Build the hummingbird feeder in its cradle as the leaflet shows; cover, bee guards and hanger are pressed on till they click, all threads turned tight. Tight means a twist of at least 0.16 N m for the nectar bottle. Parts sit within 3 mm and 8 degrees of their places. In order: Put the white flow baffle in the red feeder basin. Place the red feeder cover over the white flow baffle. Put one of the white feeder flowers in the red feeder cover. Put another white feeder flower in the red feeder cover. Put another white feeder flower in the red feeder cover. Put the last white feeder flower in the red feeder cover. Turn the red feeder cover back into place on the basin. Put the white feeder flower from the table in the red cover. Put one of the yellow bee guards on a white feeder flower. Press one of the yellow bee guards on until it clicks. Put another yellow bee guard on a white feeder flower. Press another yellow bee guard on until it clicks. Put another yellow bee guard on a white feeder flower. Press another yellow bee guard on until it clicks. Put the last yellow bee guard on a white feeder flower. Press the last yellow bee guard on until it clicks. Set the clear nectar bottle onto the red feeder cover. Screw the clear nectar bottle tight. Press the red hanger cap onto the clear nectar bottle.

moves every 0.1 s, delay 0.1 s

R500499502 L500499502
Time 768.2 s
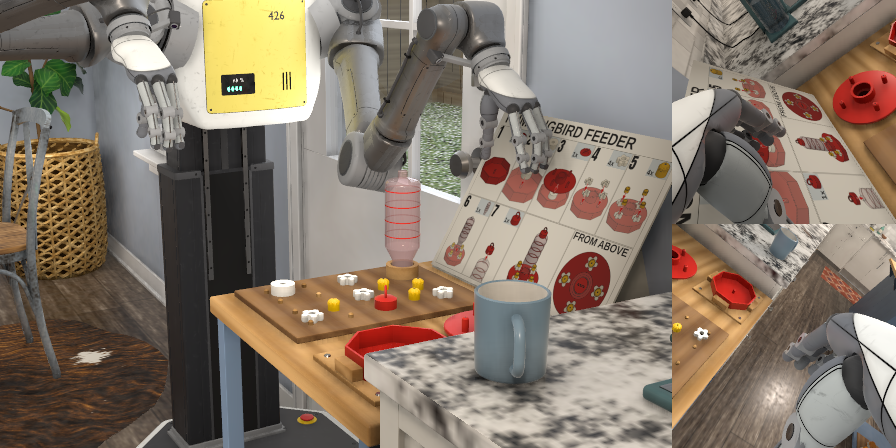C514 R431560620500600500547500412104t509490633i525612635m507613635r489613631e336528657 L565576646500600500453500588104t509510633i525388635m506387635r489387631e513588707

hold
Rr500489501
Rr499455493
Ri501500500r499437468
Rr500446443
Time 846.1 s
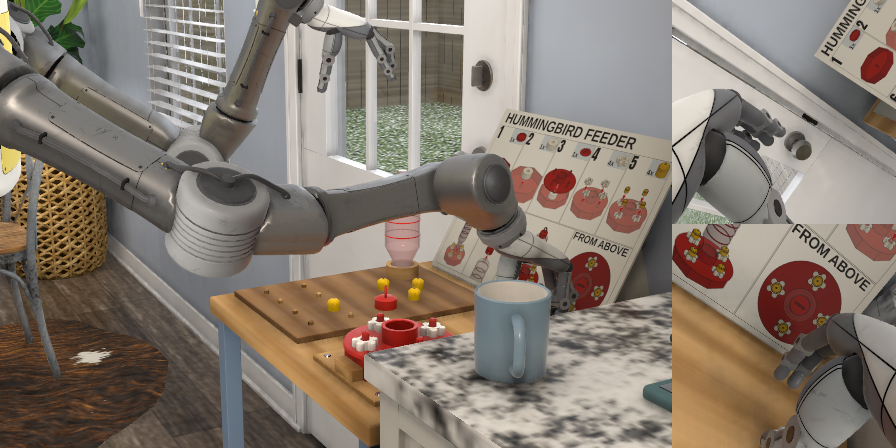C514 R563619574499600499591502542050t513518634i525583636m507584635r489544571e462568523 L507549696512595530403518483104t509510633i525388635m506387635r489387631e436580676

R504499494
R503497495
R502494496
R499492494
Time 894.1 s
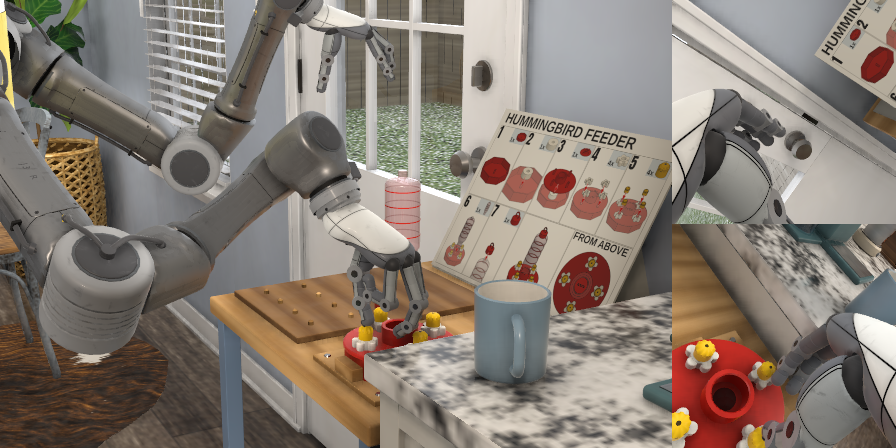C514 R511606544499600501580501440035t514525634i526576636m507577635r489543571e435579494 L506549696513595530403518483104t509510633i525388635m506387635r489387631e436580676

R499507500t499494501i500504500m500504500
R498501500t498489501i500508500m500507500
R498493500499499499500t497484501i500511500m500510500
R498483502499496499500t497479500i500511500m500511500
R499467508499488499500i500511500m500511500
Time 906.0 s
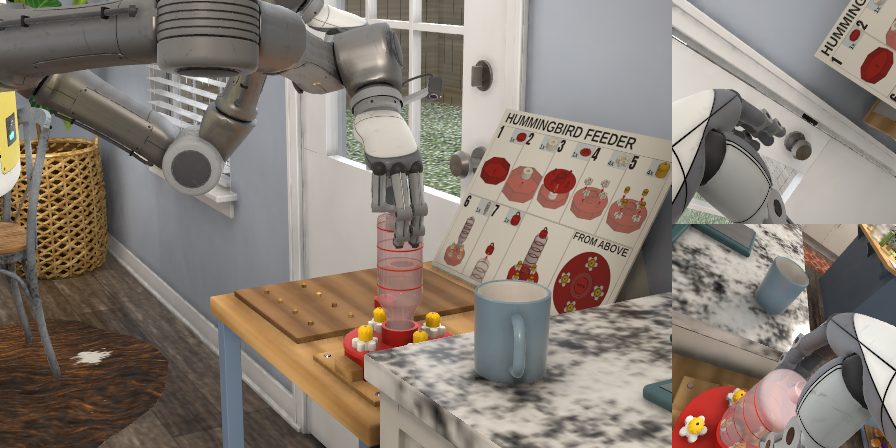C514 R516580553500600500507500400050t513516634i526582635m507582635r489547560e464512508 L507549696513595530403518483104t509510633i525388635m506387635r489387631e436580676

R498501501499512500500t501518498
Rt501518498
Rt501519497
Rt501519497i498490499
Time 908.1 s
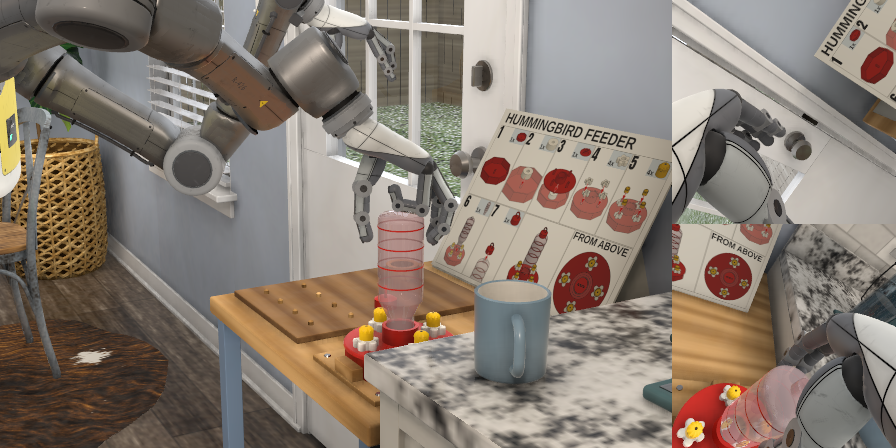C514 R516581554499600498600502507066t512510634i525592636m507592635r489543571e441503483 L507549696512595530403518483104t509510633i525388635m506387635r489387631e436580676

R500497500502458499500
R501498500502464500500
R501498500501466500500
R500497500501467500500e511502507
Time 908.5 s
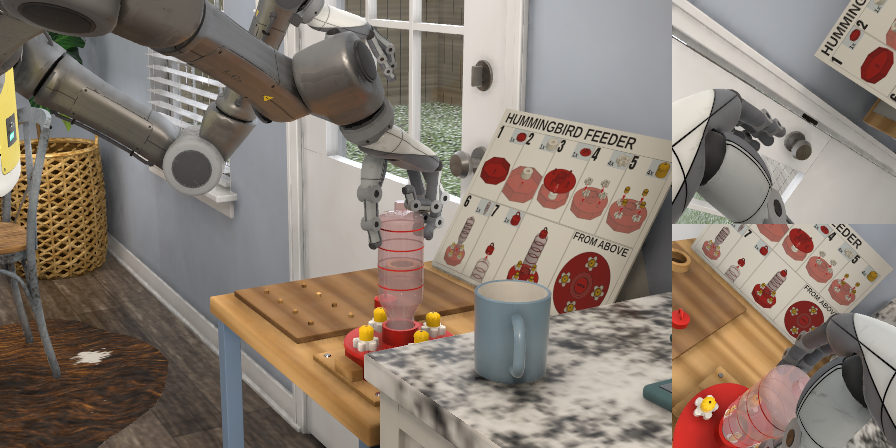C514 R516581553499600499576501565066t512510634i525592635m507592635r489543571e436499481 L507549696512595530403518483104t509510633i525388635m506387635r489387631e436580676

R499497501500467500500e514516505
R498498502500464500500e518525506
R499499502500456501500
R499498502501449501500
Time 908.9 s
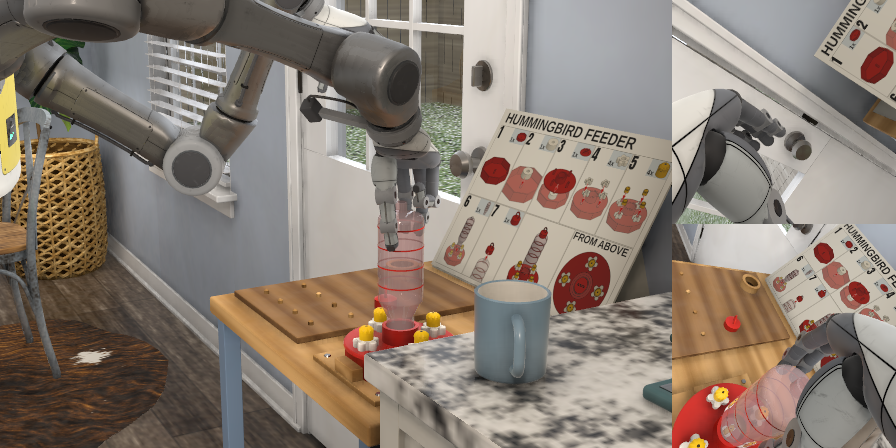C514 R516581553501600499536501593066t512510634i525592635m507592635r489543571e440503482 L507549696512595530403518483104t509510633i525388635m506387635r489387631e436580676

R499498503501446502500
R498498502500445502500e542520538
R498498502499445501500
R498498501499448501500
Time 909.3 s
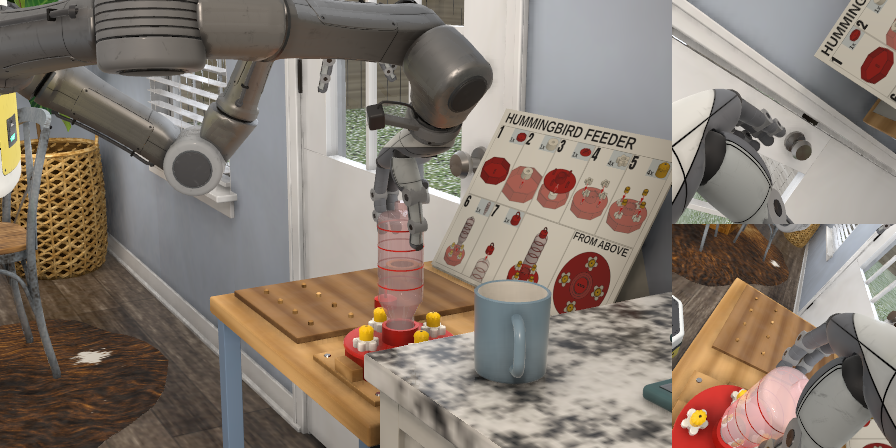C514 R516581553501600500461500592066t512510634i525592635m507592635r489543571e453512493 L507549696512595530403518483104t509510633i525388635m506387635r489387631e436580676

R498499501499457501500e529507538
R499499501499469501500
R499498501498484501500
hold
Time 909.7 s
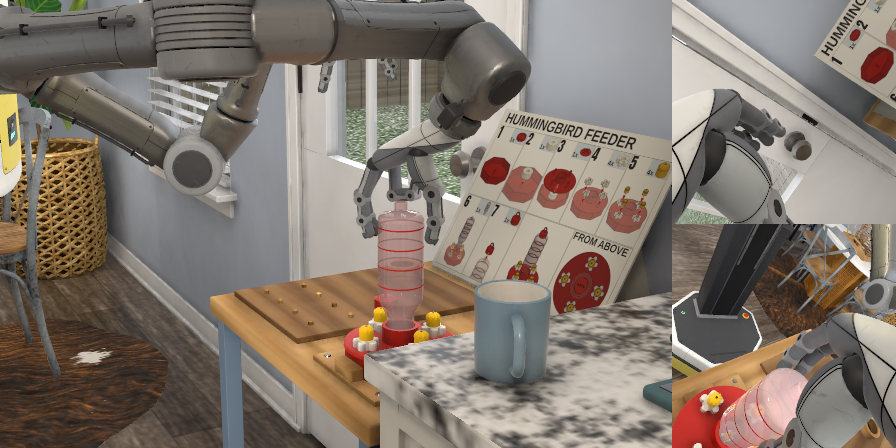C514 R516580554501600502415500552066t512510634i525592635m507592635r489543571e463515506 L507549696512595530403518483104t509510633i525388635m506387635r489387631e436580676

hold
hold
hold
hold
hold
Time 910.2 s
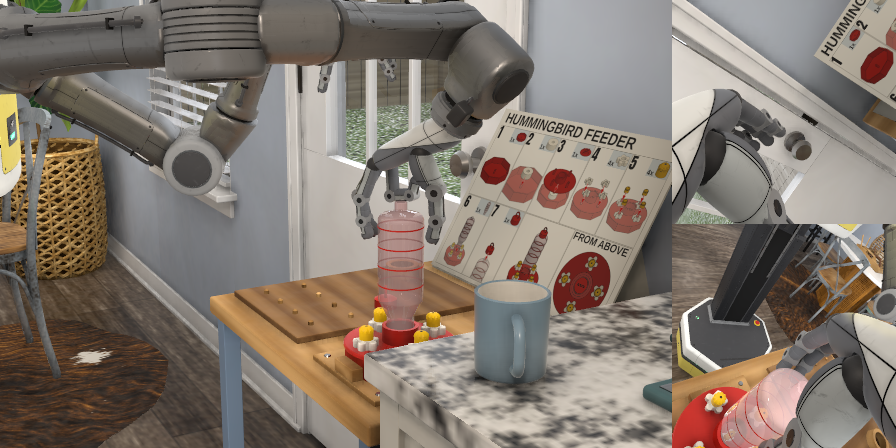C514 R516580553500600500413500548066t512510634i525592635m507592635r489543571e464515507 L507549696512595530403518483104t509510633i525388635m506387635r489387631e436580676

R498499502
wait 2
Rt500501500
Rt501504500i500496500m500496500
Rt501505500i500495500m500495500
Rt501505500m500495500
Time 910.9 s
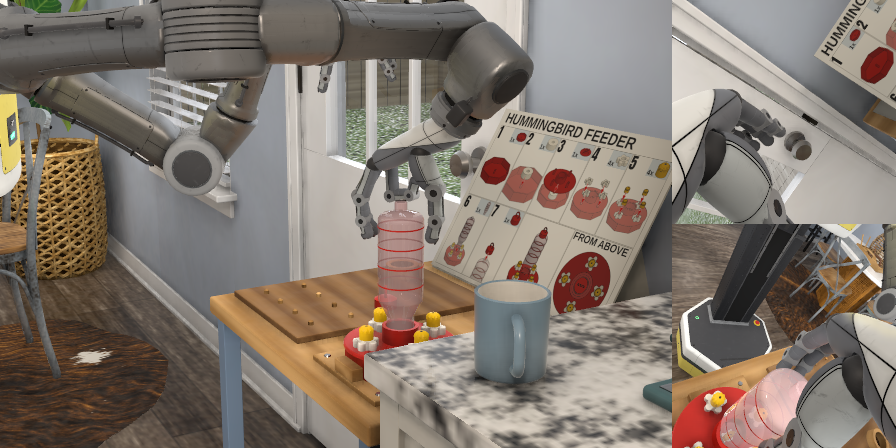C514 R516580554500600500413500549064t512511634i525591636m507591635r489543571e464515507 L507549696512595530403518483104t509510633i525388635m506387635r489387631e436580676

Rt501505500i500495500m500495500
Rt500499500i500495500m500495500
Rt500499500i500495500m500495500
Rt500501500i500499500m500499500
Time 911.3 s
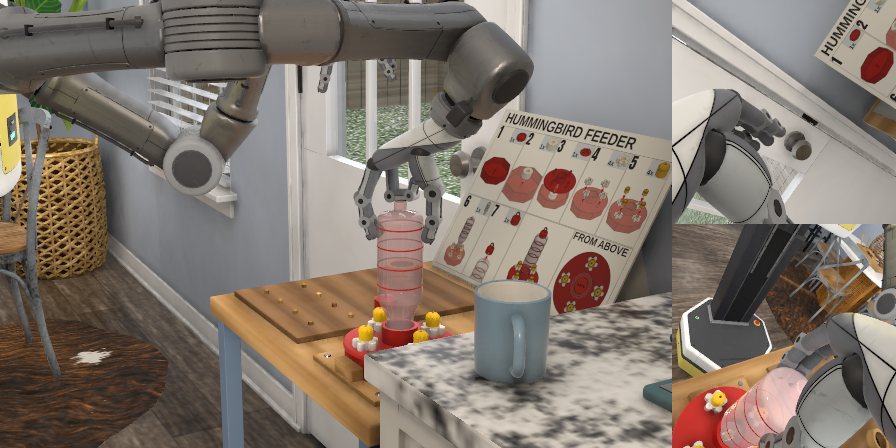C514 R516580554500600500413500549054t513514634i526584636m507584636r489543571e464515507 L507549696512595530403518483104t509510633i525388635m506387635r489387631e436580676

Rt501510499i500498499m500498499r500500499
Rt501517498i500496499m500496498r500500497
Rt501520498i499493499m500493498
R498498501500507500500t501517498i499492499m499492498r500500497
R498498501500517500500t501517498i499490499m499490498r500500497e495497493
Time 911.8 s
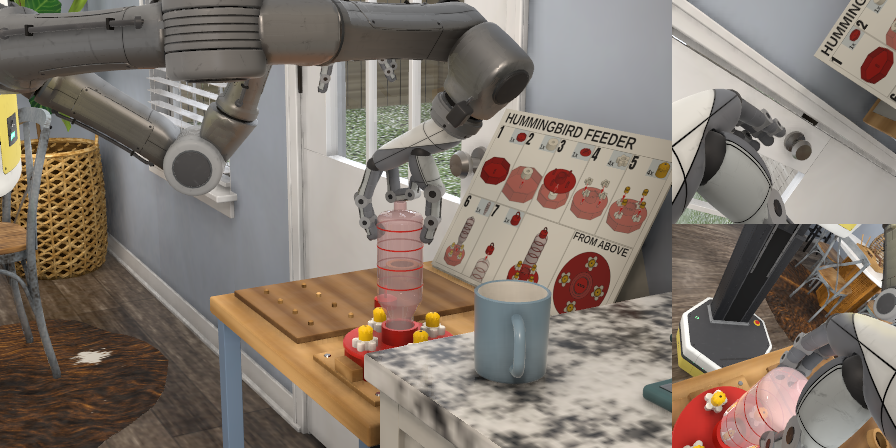C514 R516581554500600500413500549051t513517634i526584635m507584635r489543568e464515507 L507549696512595530403518483104t509510633i525388635m506387635r489387631e436580676

R498499500500531500500t501517497r500500497
R498499500500544499500t501517497m500490498r500500497
R498499500500553499500t501518497i499491499r500501497e471489465
R498499500501555499500t501518497m500491498r500501497
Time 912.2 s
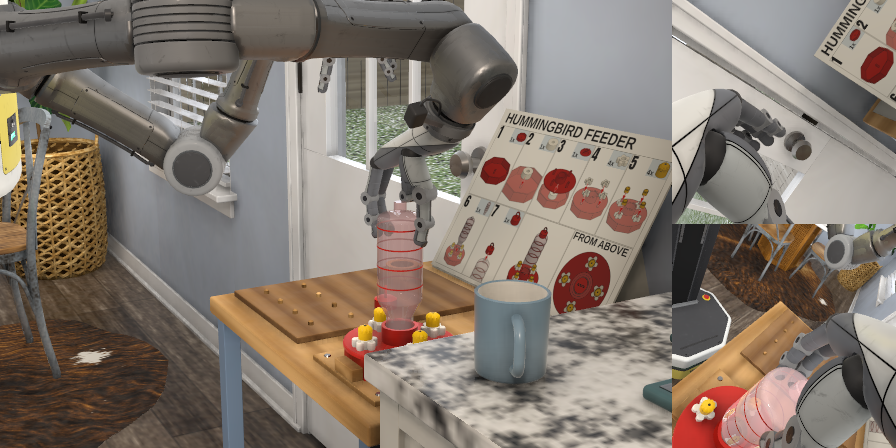C514 R516581554500600498448501585050t513517634i526583635m507583635r489543565e458513499 L507549696512595530403518483104t509510633i525388635m506387635r489387631e436580676

R499499500501555499500t501518497r500501497
R499499500500555499500t501518497r500501498e466481474
R498499500500550499500t501518497e472476483
R498499500501543498500t501518497r500502499
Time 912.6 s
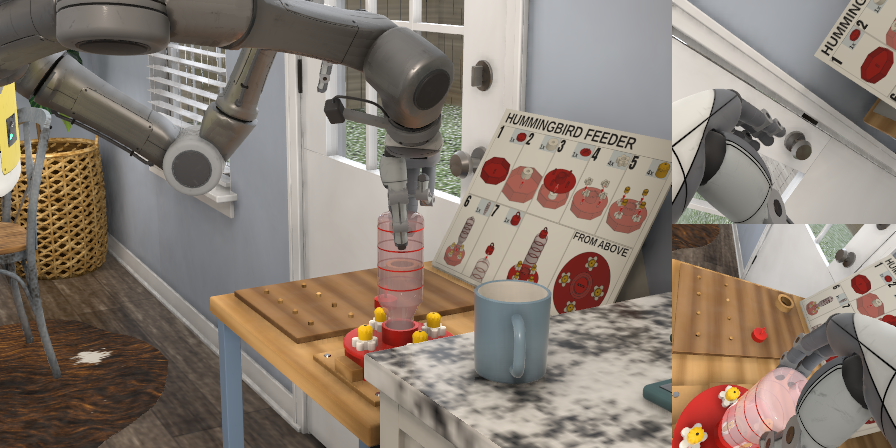C514 R516581554499600498524502597050t513517634i526583635m507583635r489545561e445506485 L507549696512595530403518483104t509510633i525388635m506387635r489387631e436580676

R498499500501538498500t501518497
R498499500500536499500t501518497e490490496
R498500501500535499500t501518497
R498500502500534499500t501518497
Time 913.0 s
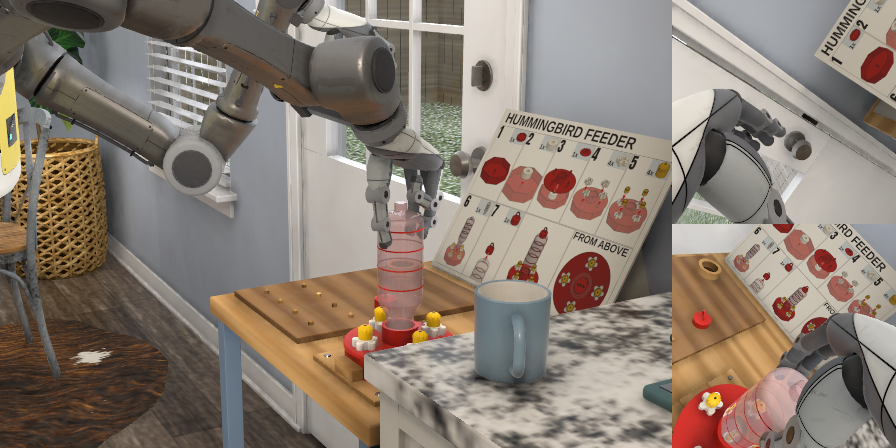C514 R516581553499600499571501570050t513517634i526583635m507583635r489547560e437499481 L507549696512595530403518483104t509510633i525388635m506387635r489387631e436580676

R497500501500538499500t501518497
R498500501499547499500t501518497e512509505
R499500501499553499500t501518497
R499500502499555500500t501518497
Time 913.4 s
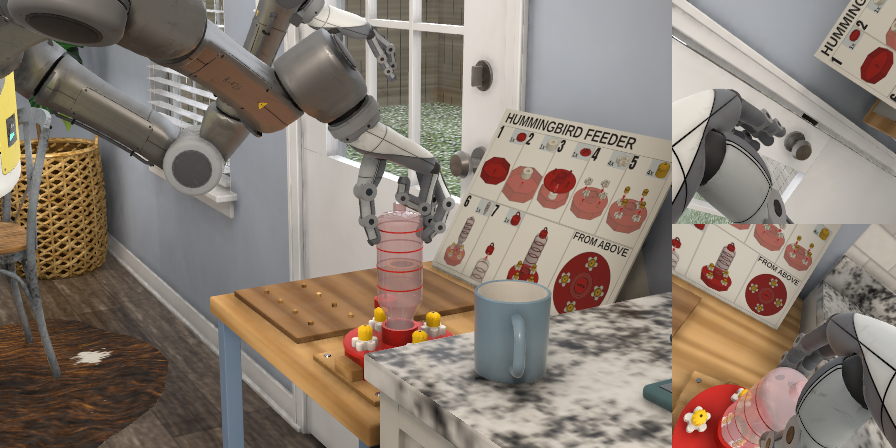C514 R516581554499600500599501517050t513517634i526583635m507584635r489547560e437502481 L507549696512595530403518483104t509510633i525388635m506387635r489387631e436580676

R499500502499555500500t501518497e537503530
R499500501498555500500t501518497
R498499501498555500500t501518497e540500542
R498499501498555501500t501518497
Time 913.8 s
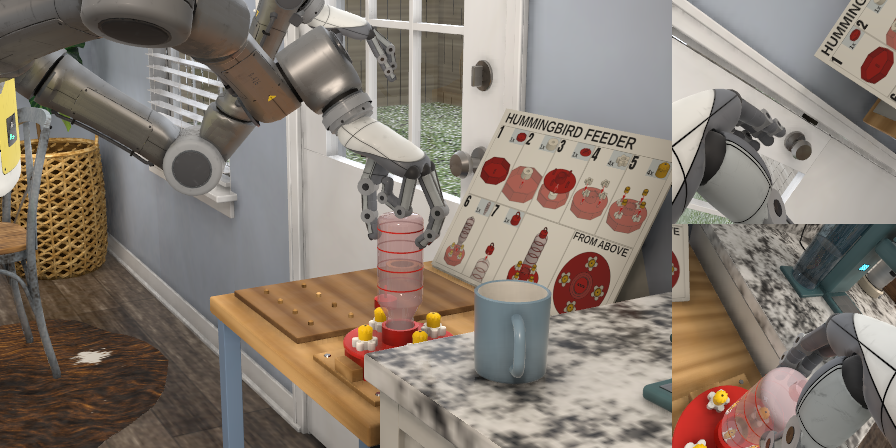C514 R516581554500600501582501442050t513517634i526583635m507583635r489547560e450503491 L507549696512595530403518483104t509510633i525388635m506387635r489387631e436580676

R499499501498555501500t501518497
R498500501498555501500t501518497e530504542
R498500501498550501500t501518497e524494541
R498499501498540501500t500518497e517486536
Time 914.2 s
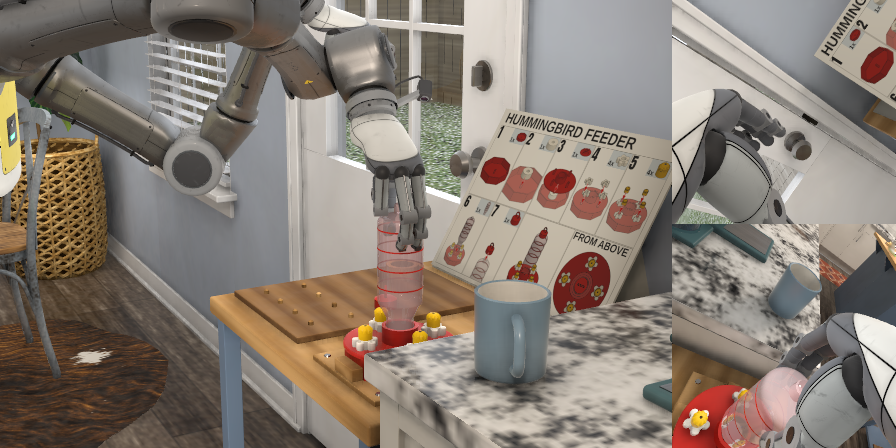C514 R516581554501600501517501401050t513517634i526583635m507583635r489547560e462504507 L507549696512595530403518483104t509510633i525388635m506387635r489387631e436580676

R498499501499527501500t500518497e511486528
Rt500518497
Rt500518497
R498499501499500500500t500518497
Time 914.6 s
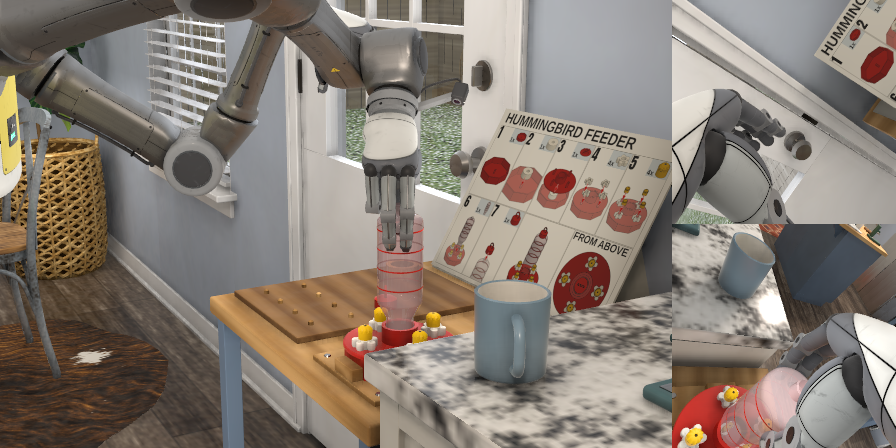C514 R516581554500600500485500401050t513517634i526583635m507583635r489547560e466498517 L507549696512595530403518483104t509510633i525388635m506387635r489387631e436580676

Rt500518497
Rt500518497
Rt500510499i499495499m500495499
R499498500t500501500i500499500m500499500e502498505
Rt500499500i500501500m500501500e501496505
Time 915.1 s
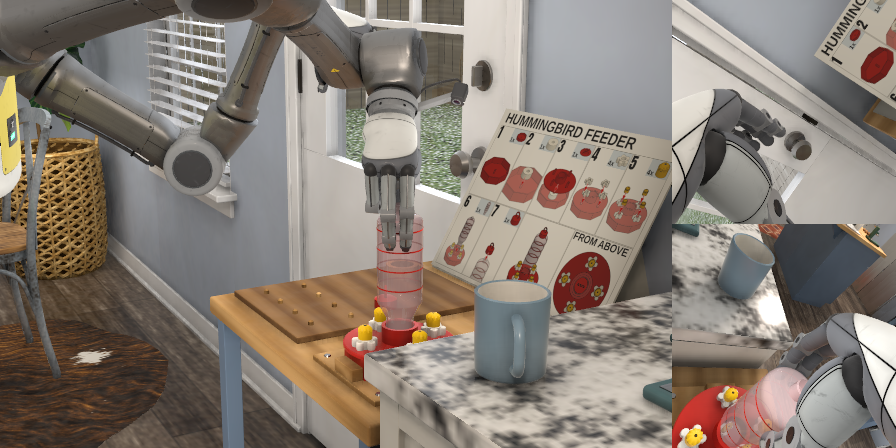C514 R516581554500600499485499401050t513517634i526583635m507584635r489547560e466498518 L507549696512595530403518483104t509510633i525388635m506387635r489387631e436580676

hold
R498498501500495500500t500500499i500501500m500501500e500496503
R498498501500485500500t500499500i500501500m500501500e497493498
R499498500500471500500t499496500i500505500m500504500
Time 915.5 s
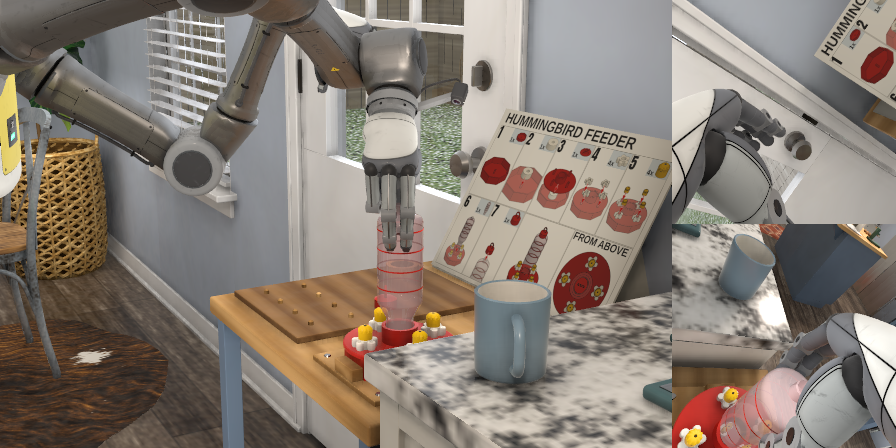C514 R516581554500600500487500401054t513515634i526585635m507585635r489547560e466496518 L507549696512595530403518483104t509510633i525388635m506387635r489387631e436580676

R499499500500457500500t499494500i500507500m500506500r500498505
R498499500501447500500t499496500r500499506
R498499500501444500500t500499500m500503500r500499506
R498499501501444499500r500499506
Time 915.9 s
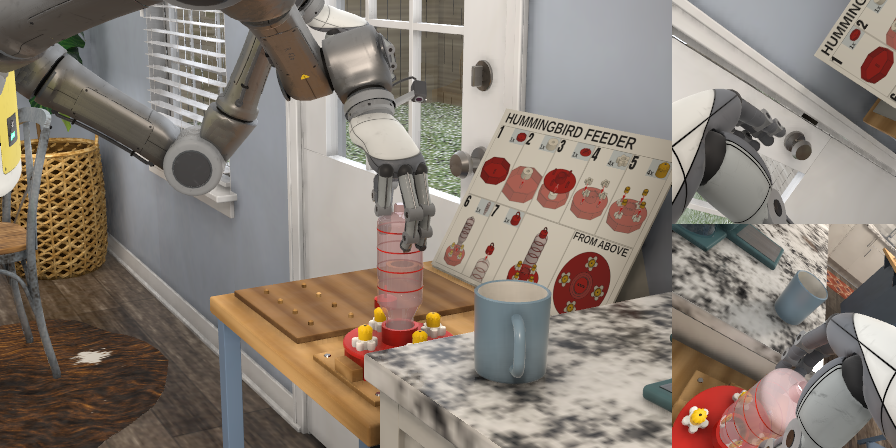C514 R516581554499600499543500410065t512510634i526591635m507590635r489545564e460495508 L507549696512595530403518483104t509510633i525388635m506387635r489387631e436580676

R499499501501443499500
R498499501501443499500r500499503e464505460
R498498500501443499500r500499502
R498498500502444500500
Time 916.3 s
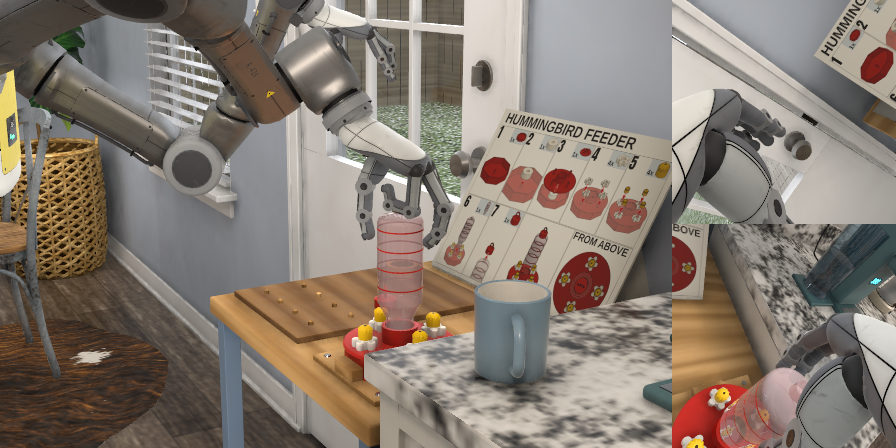C514 R516581554499600499595501469065t512510634i526592635m507591635r489544570e448497491 L507549696512595530403518483104t509510633i525388635m506387635r489387631e436580676

R499499499502446500500e476497482
R499498500502451500500
R500497500502460499500
R501497500502467499500
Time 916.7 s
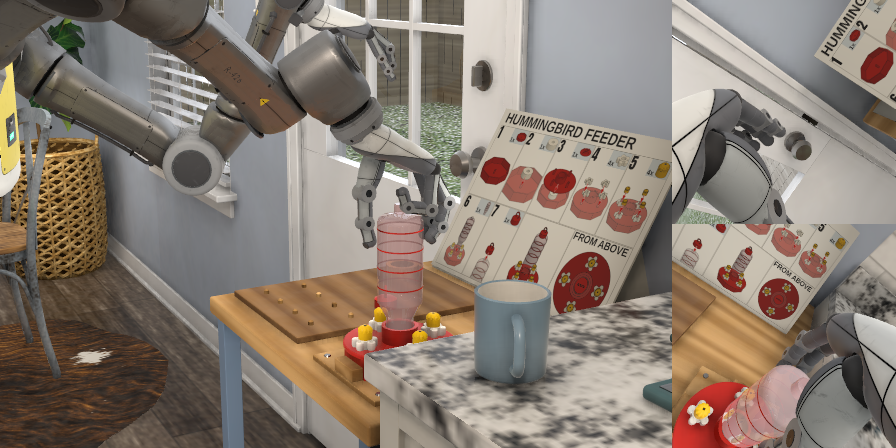C514 R516581554499600498590502544065t512510634i526592635m507591635r489543571e438495483 L507549696512595530403518483104t509510633i525388635m506387635r489387631e436580676

R501498500501472499500
R500498500500472500500e510502507
R499498501500469500500e511519501
R498499502500466501500e514530499
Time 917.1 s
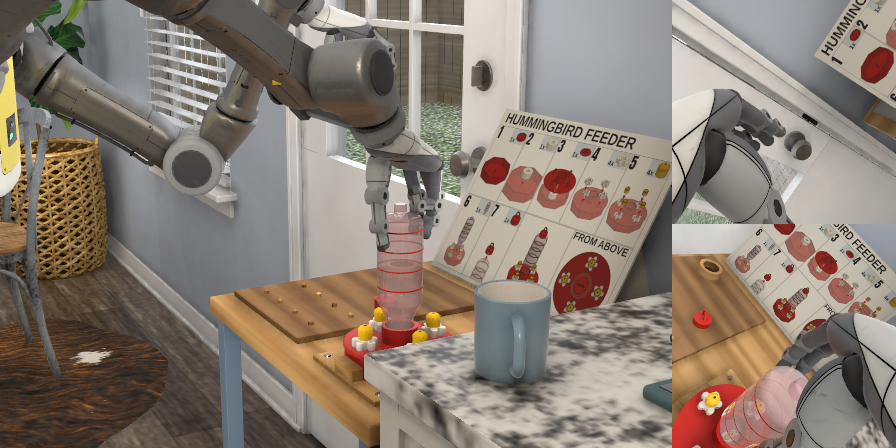C514 R517581553500600499562501579065t512510634i526592635m507591635r489543571e438492485 L507549696512595530403518483104t509510633i525388635m506387635r489387631e436580676

R498498502500464501500
R498499501500457501500
R498498502500448501500
R498499502500444501500
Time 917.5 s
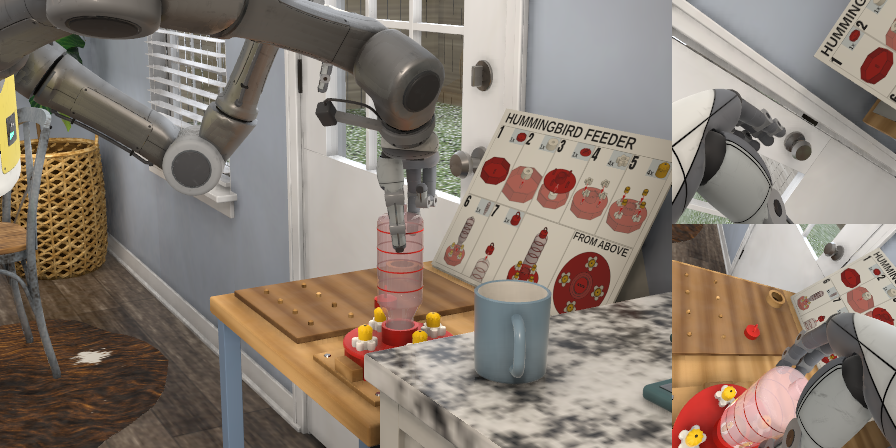C514 R516581553501600499512501599065t512510634i526592635m507591635r489543571e445502486 L507549696512595530403518483104t509510633i525388635m506387635r489387631e436580676

R499499502500445501500e540522538
R499499501499454501500
R498499501499467501500
R497499500498482501500
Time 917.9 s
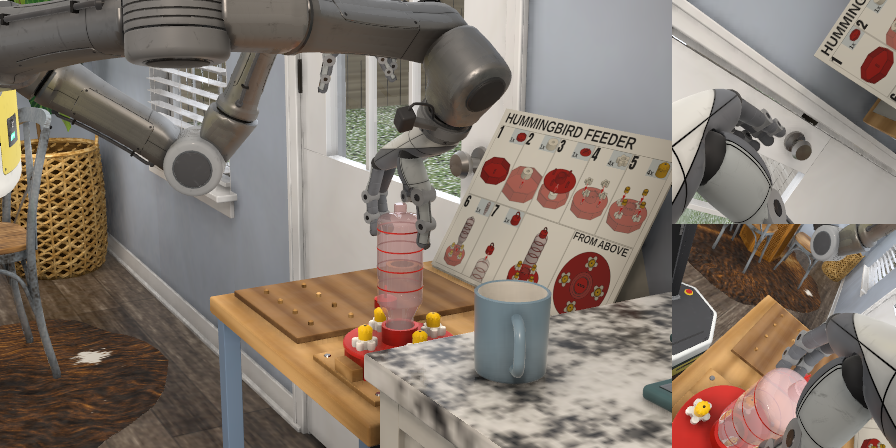C514 R517581554501600501441500581065t512510634i526592635m507591635r489543571e458511498 L507549696512595530403518483104t509510633i525388635m506387635r489387631e436580676

hold
hold
hold
Rt500502500i499498500m500498500
